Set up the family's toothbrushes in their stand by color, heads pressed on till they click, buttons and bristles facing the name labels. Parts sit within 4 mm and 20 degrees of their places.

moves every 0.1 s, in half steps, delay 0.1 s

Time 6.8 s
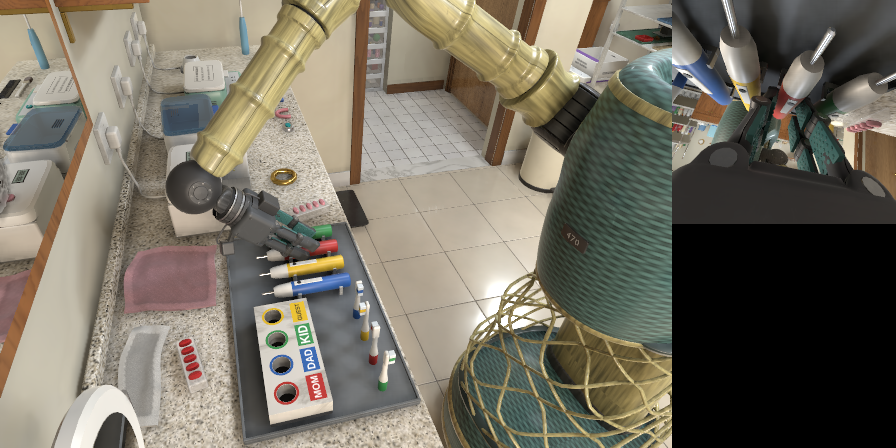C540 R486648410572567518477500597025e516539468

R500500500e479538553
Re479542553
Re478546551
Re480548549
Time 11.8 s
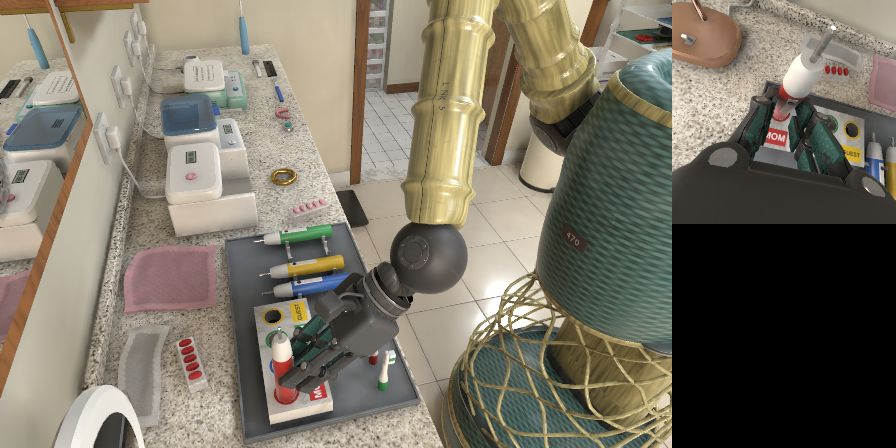C540 R490636334435575485477500597025e550512430

R500510500
R500510500e491506498
R500510500
R500506500
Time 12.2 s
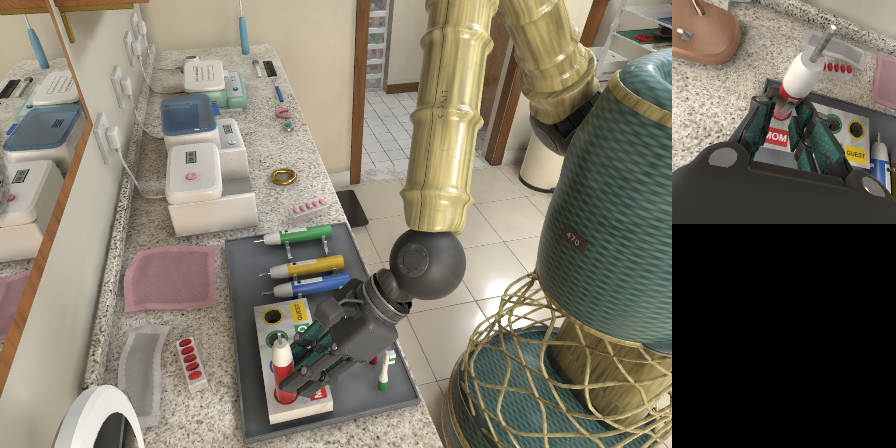C540 R490638334435574485477500597025e549513429

hold
hold
R500502500500500500510
R500502500500500500509
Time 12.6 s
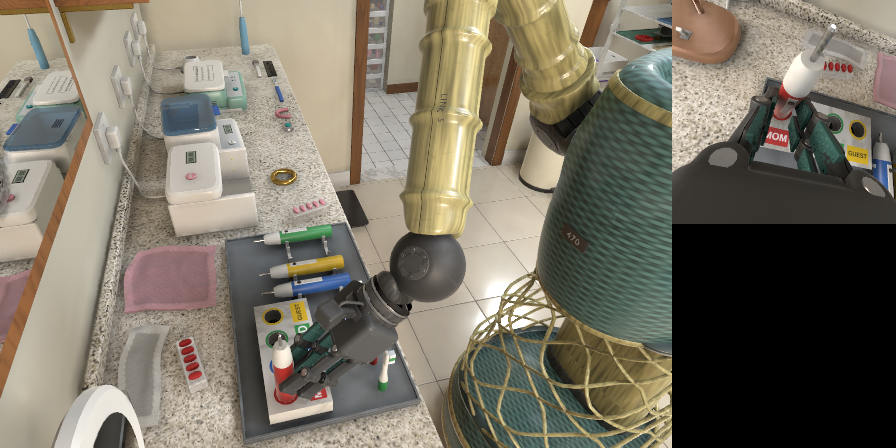C540 R490639334435574485477500597025e549513429

hold
hold
hold
hold
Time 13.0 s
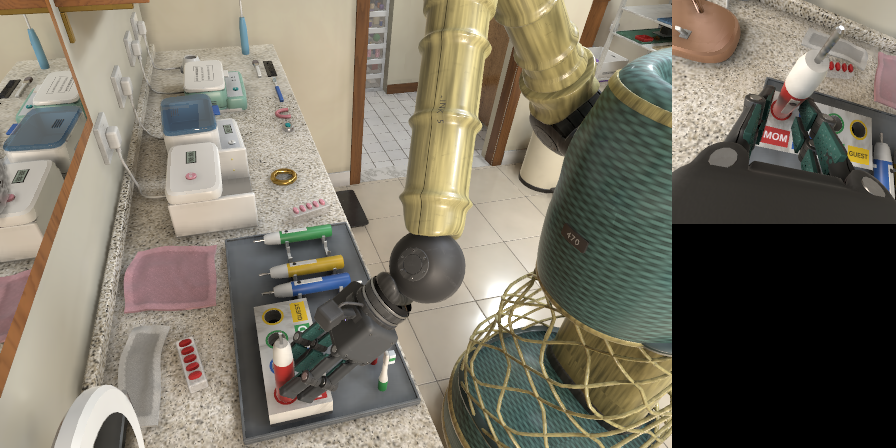C540 R490639334435574485477500597034e549513429

hold
R516490503501500496500
R536478508502500491500
R553462519504500487500e509476546
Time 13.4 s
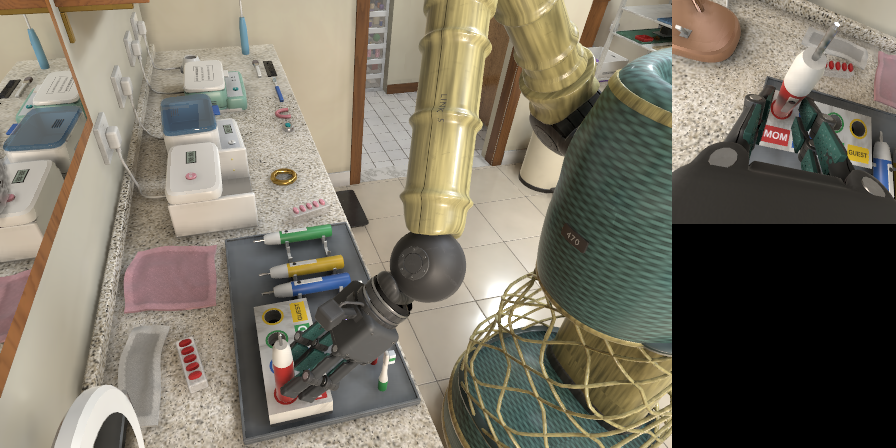C540 R491639335436575485477500597034e549513429

R561456531506500478500e502476569
R534460561510500463500e490480594
R503468583510500450500e473494608
R483472593513500444500e456512611
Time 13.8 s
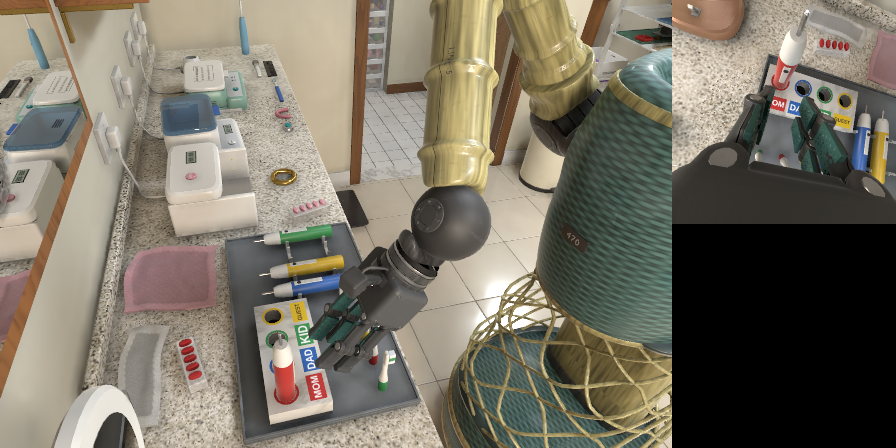C540 R502630342449585488477499597034e550507443

R478478593514500443500e431542615
R477482590514500443500e415566612
R475486588514502443500e418574593
R475494578514502443500e427576566
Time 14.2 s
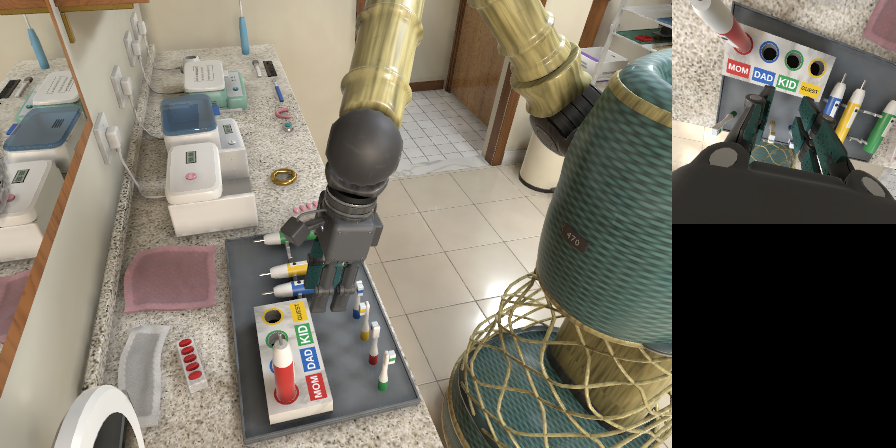C540 R498624362487599497477500597034e537515468

R479504565513500444500e433576541
R480516555514500443500e436578517
R480524549514500443500e438580500
R479530541513500444500e440582489
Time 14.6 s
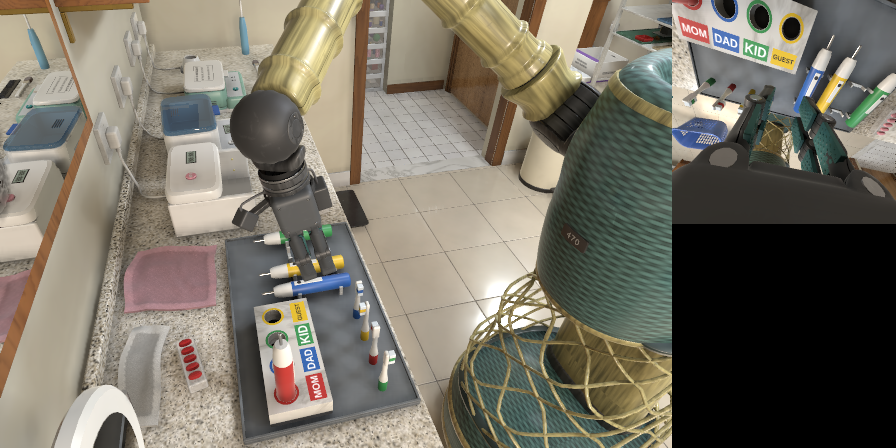C540 R493624377528596506477500597034e522531478

R482532535514500446500e445584480
R484536529513500453500e452578475
R488540522511500461500e461570478
R494536513509500473500
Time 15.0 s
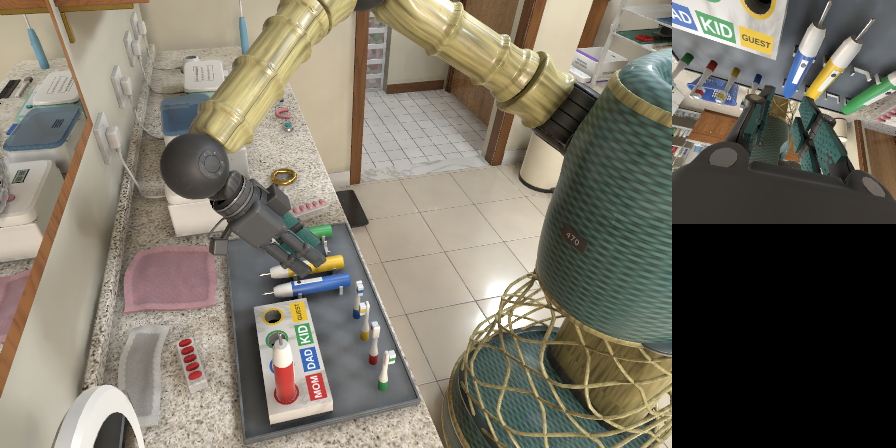C540 R489631384562577514477500597034e511548475

R497530506505500483500
R500516500
hold
hold
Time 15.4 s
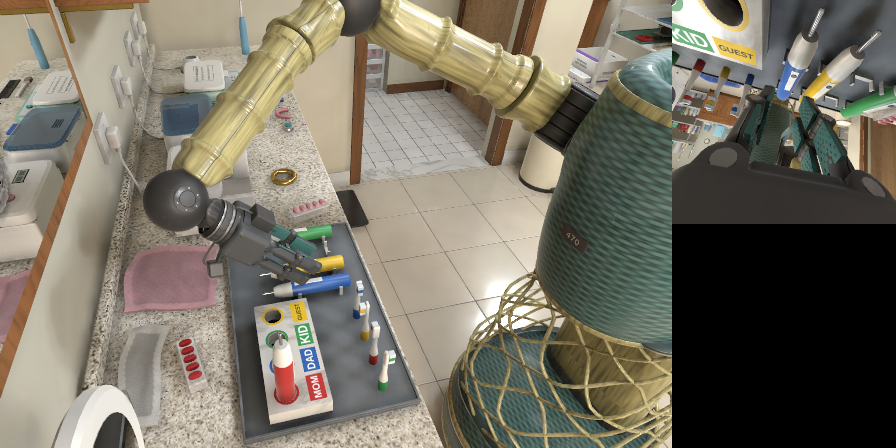C540 R488637386573567517477500597034e507556472

hold
R504510501
R510520504
R513526504500498500500
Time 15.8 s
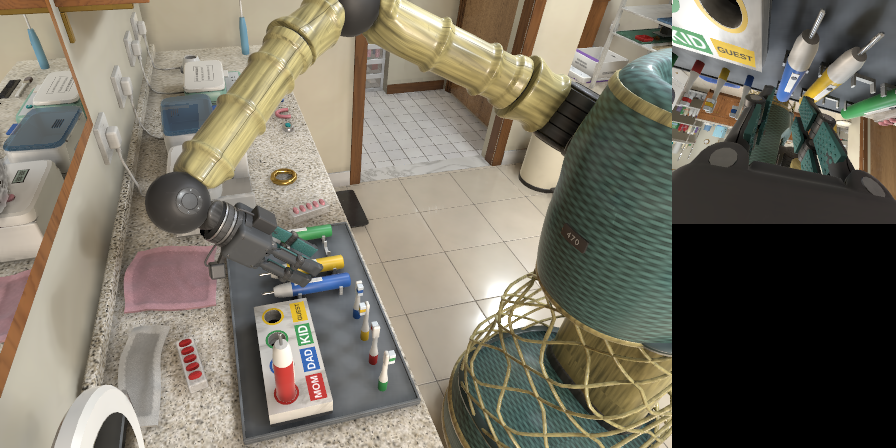C540 R488639386573567517477500597034e507556472

R511530502
R511530502
R511528502
R507522501e495512506
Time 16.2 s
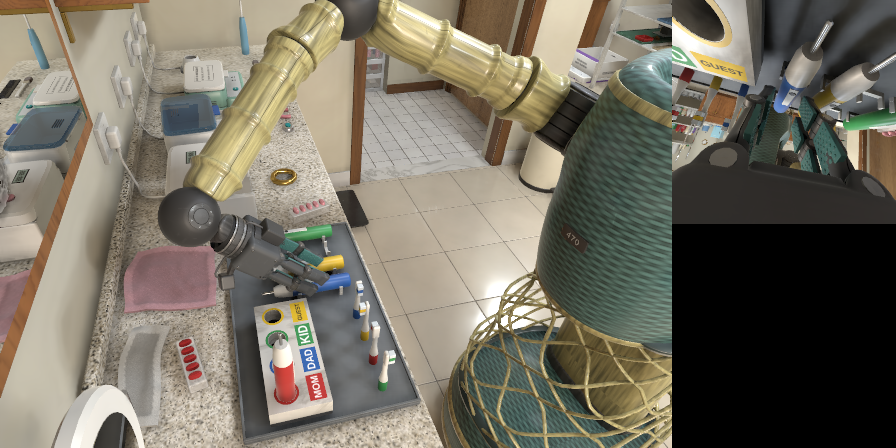C540 R491645387572567518476500597034e506558472

R504514501
R503508500
hold
hold
